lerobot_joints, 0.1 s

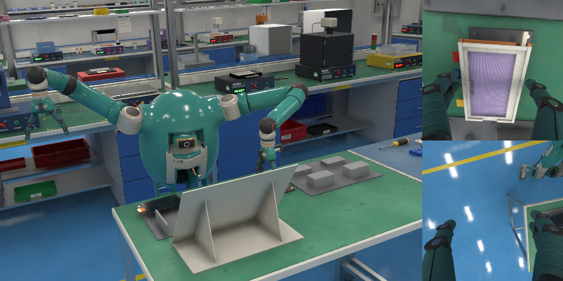R joints 89 146 -56 98 -57 106 77, 222 -575 323, 1 0 -100, 0 100 0, 126, tips 0 -75 146, 12 74 147, -12 74 147. L joints 101 96 -83 131 -86 75 68, 383 299 52, -1 0 -100, 98 18 -1, 118, tips 0 68 146, 12 -67 147, -12 -67 147. Torso joints 404. Base. Camera 1967 -358 824, -91 24 -33, 27 96 -5
{"right_j1.pos": 89.1, "right_j2.pos": 146.1, "right_j3.pos": -56.0, "right_j4.pos": 98.4, "right_j5.pos": -56.9, "right_j6.pos": 105.6, "right_j7.pos": 76.6, "right_grip.pos": 100, "right_thumb_x.pos": 0.0, "right_thumb_y.pos": -74.9, "right_thumb_z.pos": 145.6, "right_index_x.pos": 11.5, "right_index_y.pos": 73.7, "right_index_z.pos": 146.7, "right_middle_x.pos": -11.5, "right_middle_y.pos": 73.7, "right_middle_z.pos": 146.7, "left_j1.pos": 101.2, "left_j2.pos": 95.7, "left_j3.pos": -83.3, "left_j4.pos": 130.7, "left_j5.pos": -85.9, "left_j6.pos": 74.8, "left_j7.pos": 67.6, "left_grip.pos": 93, "left_thumb_x.pos": 0.0, "left_thumb_y.pos": 67.9, "left_thumb_z.pos": 145.9, "left_index_x.pos": 11.5, "left_index_y.pos": -66.5, "left_index_z.pos": 146.9, "left_middle_x.pos": -11.5, "left_middle_y.pos": -66.9, "left_middle_z.pos": 146.9, "t1.pos": 404.1, "forward.pos": 0.0, "left.pos": 0.0, "turn_left.pos": 0.0}

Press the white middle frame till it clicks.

{"right_j1.pos": 89.0, "right_j2.pos": 146.1, "right_j3.pos": -56.0, "right_j4.pos": 98.4, "right_j5.pos": -56.9, "right_j6.pos": 105.6, "right_j7.pos": 76.6, "right_grip.pos": 100, "right_thumb_x.pos": 0.0, "right_thumb_y.pos": -74.9, "right_thumb_z.pos": 145.6, "right_index_x.pos": 11.5, "right_index_y.pos": 73.6, "right_index_z.pos": 146.8, "right_middle_x.pos": -11.5, "right_middle_y.pos": 73.6, "right_middle_z.pos": 146.8, "left_j1.pos": 102.0, "left_j2.pos": 96.1, "left_j3.pos": -82.5, "left_j4.pos": 130.8, "left_j5.pos": -84.6, "left_j6.pos": 76.0, "left_j7.pos": 67.4, "left_grip.pos": 90, "left_thumb_x.pos": 0.0, "left_thumb_y.pos": 63.9, "left_thumb_z.pos": 145.9, "left_index_x.pos": 11.5, "left_index_y.pos": -63.5, "left_index_z.pos": 147.0, "left_middle_x.pos": -11.5, "left_middle_y.pos": -62.9, "left_middle_z.pos": 146.9, "t1.pos": 404.1, "forward.pos": -0.1, "left.pos": 0.1, "turn_left.pos": 0.0}
